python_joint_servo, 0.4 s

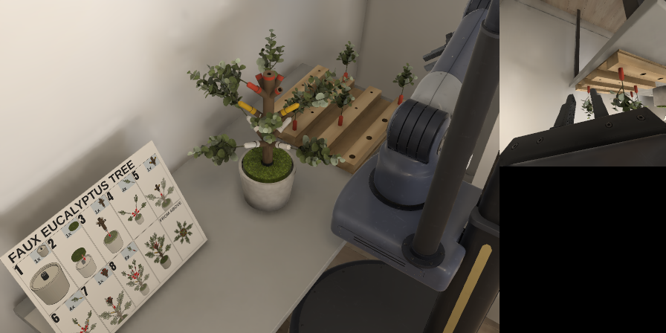R joints 88 77 42 48 87 -142, 245 -561 131, 73 31 -61, -54 81 -24, 30. Torso joints 508. Base. Camera -218 965 1173, 43 -56 -71, -80 -60 -1
arm.servo_j([1.534, 1.341, 0.729, 0.832, 1.521, -2.480])
arm.gripper.move(0.030)
torso.move(0.508)
base.move(0.000, 0.000, 0.000)

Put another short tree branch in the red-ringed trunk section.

arm.servo_j([1.552, 1.356, 0.960, 0.840, 1.526, -2.499])
